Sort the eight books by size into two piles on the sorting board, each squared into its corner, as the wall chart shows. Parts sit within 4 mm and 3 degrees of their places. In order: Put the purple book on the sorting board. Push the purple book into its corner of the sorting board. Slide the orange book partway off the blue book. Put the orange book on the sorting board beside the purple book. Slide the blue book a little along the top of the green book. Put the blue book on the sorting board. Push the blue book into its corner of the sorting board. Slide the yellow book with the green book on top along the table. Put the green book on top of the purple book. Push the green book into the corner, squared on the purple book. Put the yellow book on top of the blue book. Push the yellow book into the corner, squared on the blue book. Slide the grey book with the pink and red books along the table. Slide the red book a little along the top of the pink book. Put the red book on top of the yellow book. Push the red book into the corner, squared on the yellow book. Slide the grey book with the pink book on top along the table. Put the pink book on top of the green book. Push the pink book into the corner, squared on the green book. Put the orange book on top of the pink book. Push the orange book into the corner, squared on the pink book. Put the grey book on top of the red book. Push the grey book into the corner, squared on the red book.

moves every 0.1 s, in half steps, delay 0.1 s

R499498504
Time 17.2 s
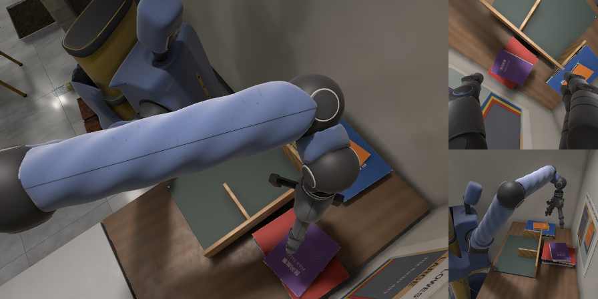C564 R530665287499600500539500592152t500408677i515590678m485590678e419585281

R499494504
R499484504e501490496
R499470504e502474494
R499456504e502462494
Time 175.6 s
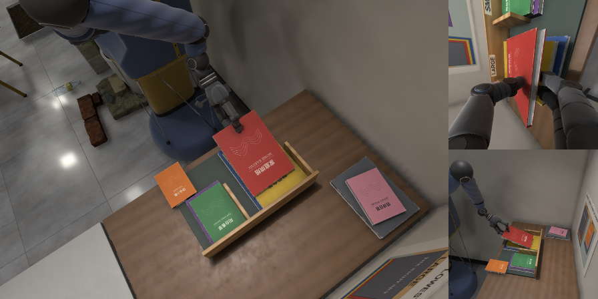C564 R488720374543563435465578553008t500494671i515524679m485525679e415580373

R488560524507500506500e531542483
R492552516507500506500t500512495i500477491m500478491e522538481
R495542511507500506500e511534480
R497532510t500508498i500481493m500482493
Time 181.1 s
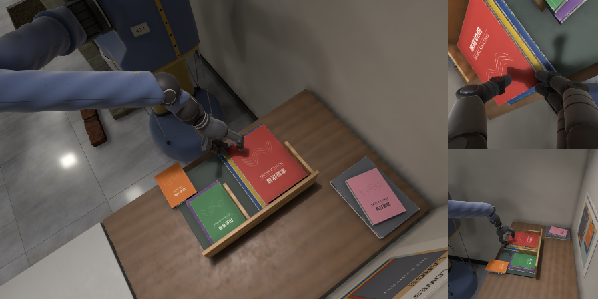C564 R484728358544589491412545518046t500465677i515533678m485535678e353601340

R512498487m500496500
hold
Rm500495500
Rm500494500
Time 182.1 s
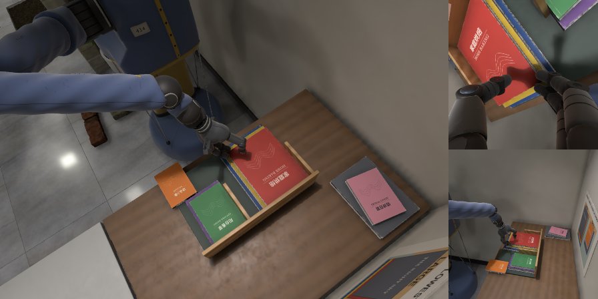C564 R484727356544589491413545518044t500465677i515533678m485530678e351601340

R477458510m500499500e466478512
R488462507m500503500
R497474503m500505501
hold
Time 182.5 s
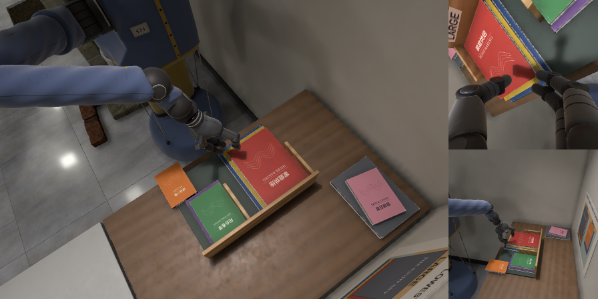C564 R480719357545589491413546518043t500465677i515533678m485529678e346597342

R501496502
hold
hold
hold
B502502500
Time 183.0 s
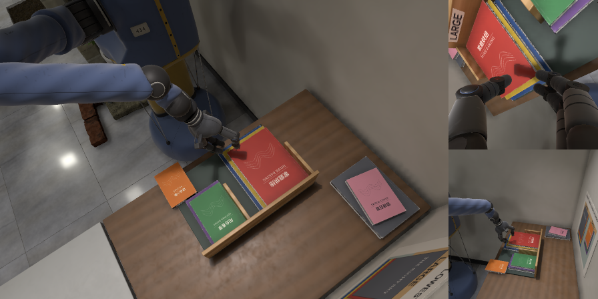C564 R480719357545589491413545518045t500465677i515533678m485533678e346597342

B510507500
B521513500
R506502500 B532519499
B540525499
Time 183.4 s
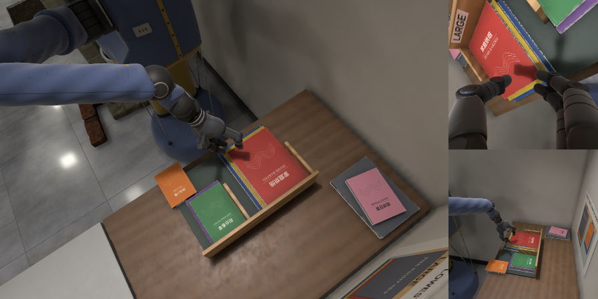C564 R485718355545589491413546518045t500465677i515533678m485533678e351597340

B545529499
B547530499
B546529499
B542527500
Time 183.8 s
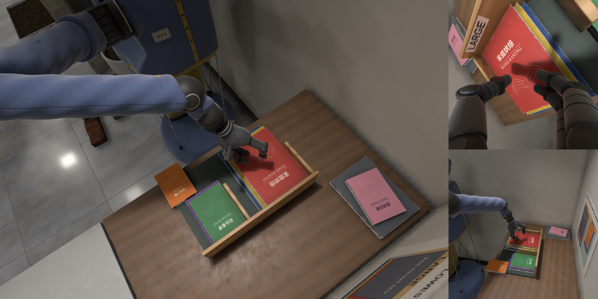C564 R508719344544589491413545518045t500465677i515533678m485533678e375597329

B536523500
B527517500
B517510500
hold
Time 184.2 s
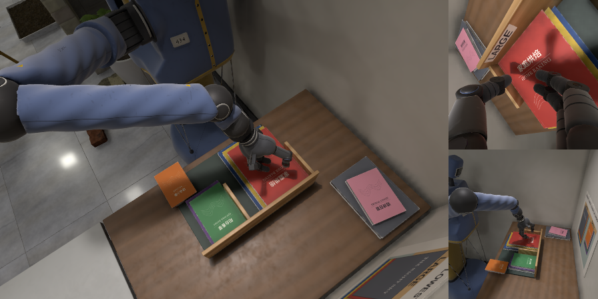C564 R522719337544589491413545518045t500465677i515533678m485533678e387596323

hold
hold
hold
hold
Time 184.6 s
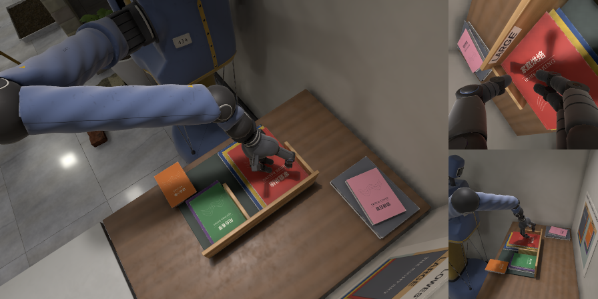C564 R522718337545589491413546518045t500465677i515533678m485533678e388597323

hold
hold
hold
R503482503500502500500
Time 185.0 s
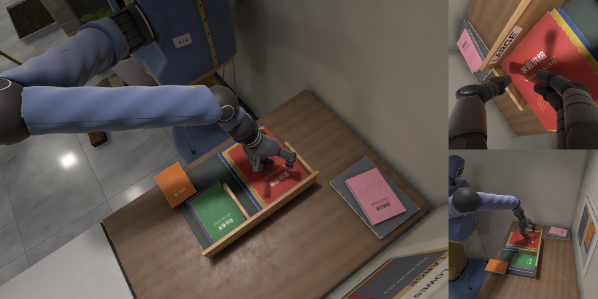C564 R523719337544589491413545518045t500465677i515533678m485533678e388597323

R510466503499508502500t500496500i500504500m500504500
R529456501501526504500t500488500i500512500m500512500
R548460498502542509500t500480500i500520500m500520500e584454528
R554476498504546509500t500475500i500525500m500526500e603460531
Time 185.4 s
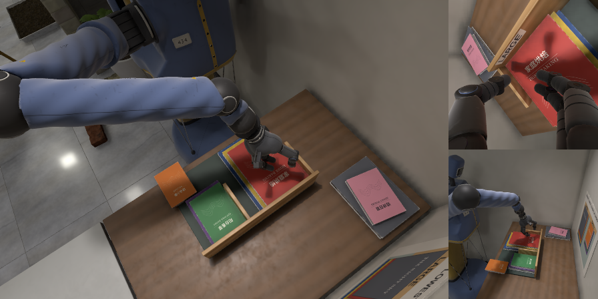C564 R527712336541590486415544530058t500459677i515539678m485539678e398590327

R552490497504546509500t500474500i500528500m500528500
R546498498504544507500t500472500i500528500m500526500
R542502497504540507500t500472499i500526500m500523500
R542502497505538505500t500473497i500528497m500523498
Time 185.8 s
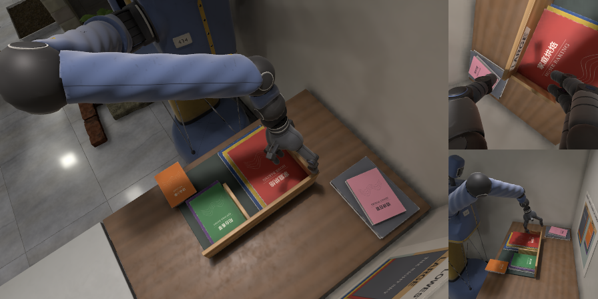C564 R536710335530593478426537555114t500431677i515568679m485567679e413586331

R544502499505538505500t500478494i500524493m500525493e583500522
R544502499505540505500t500485494i500517493m500520493
R544502497503540505500t500491495m500513494
R544502497505538505500
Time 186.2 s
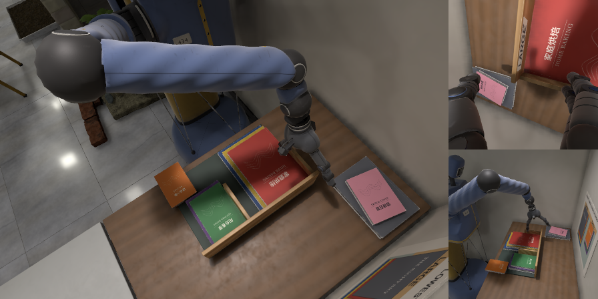C564 R545711334519595475444531576152t500402673i515598674m485596674e431585336

R544502497505538503500i500501499
R543504495505540503500
R543502495505538503500
R544502497506538502500
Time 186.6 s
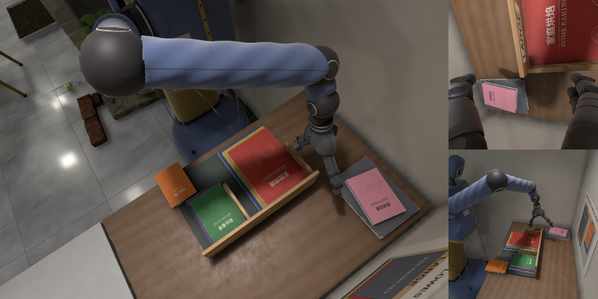C564 R555712332507597476472525592152t500397670i515601671m485602671e449591340

R544502497506538500500e560526516
R543502495508538500500
R541502494508540500500
R542504497506540500500e556526521
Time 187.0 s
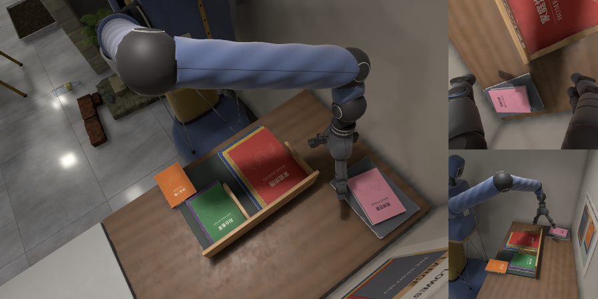C564 R564713330500598481500519598152t500397670i515601671m485602671e461596343

R542502497506538500500e559512534
R542502497506538500500e554516531
R541502494507538498500
R541504494507538498500
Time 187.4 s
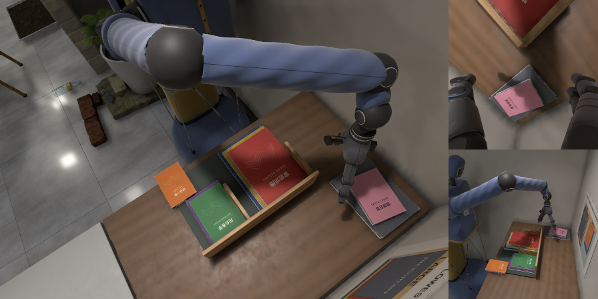C564 R573714329495599487529514595152t500397670i515601671m485602671e472600348

R541502494505538495500e545528518
R542502497505538495500e543518526
R540500496505538495500e542528519
R540504496505538495500
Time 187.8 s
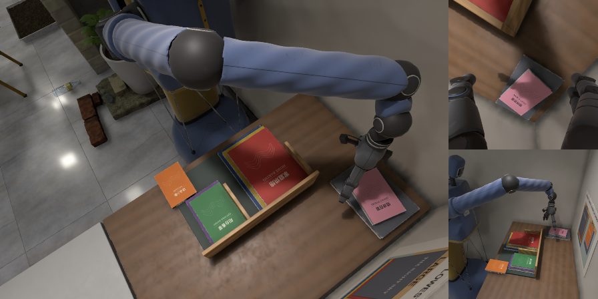C564 R581715328495600493553509585152t500397670i515601671m485602671e478603352

R541508494506538493500
R541516494504540493500
R538520496503538495500
R529526499503526497500
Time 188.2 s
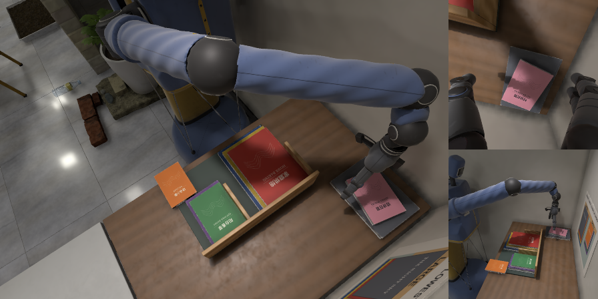C564 R591718326498600499578502563152t500397670i515601671m485602671e487615353

R516524500501514496500
R506516502499508496500
R501506502
hold
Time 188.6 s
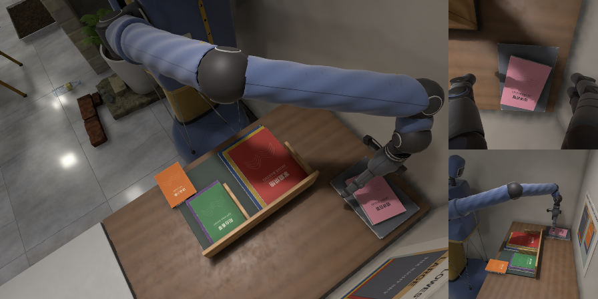C564 R595723326500600500584500554152t500397670i515601671m485602671e488619352

hold
hold
R505510497
R515524491
R524546486
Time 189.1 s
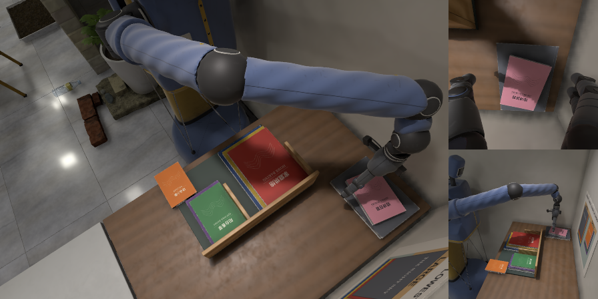C564 R596725325500600500584500554152t500397670i515601671m485602671e490621353

R529558483
R520558489
R507546496500502500500
R500536500e512528503
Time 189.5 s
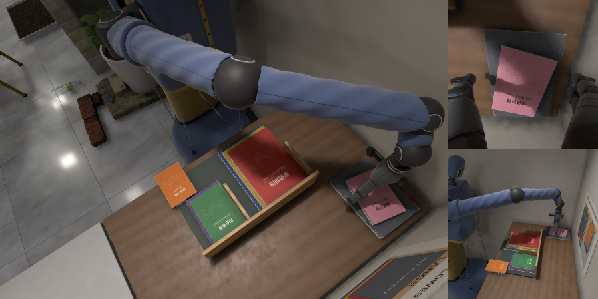C564 R600737321500600500584500554152t500397670i515601671m485602671e496631355

R499534502498500499500
R499530504
R499528504
R498514501
